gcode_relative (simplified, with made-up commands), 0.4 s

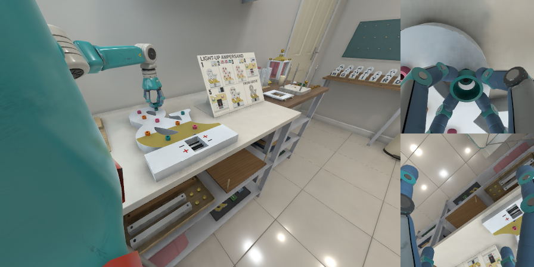R 351 48 383, 0 0 -100, 0 100 0, 126, tips 0 -73 123, 72 0 123, 0 72 123, -72 0 123. L 348 698 66, 1 1 -100, 81 58 1, 31, tips 0 22 122, 23 0 122, 0 -22 123, -21 0 122. Base. Head 52 34. Camera 131 70 318, 51 65 -57, 78 -62 0

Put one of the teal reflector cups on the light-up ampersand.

T2 G91 G1 X-0.6 Y1.0 Z-19.5 A-0.1 B0.1 C0.0 S16.2
T2 M100 (middle) 0.0 0.8 -0.9
T2 M100 (ring) -0.6 0.0 1.1
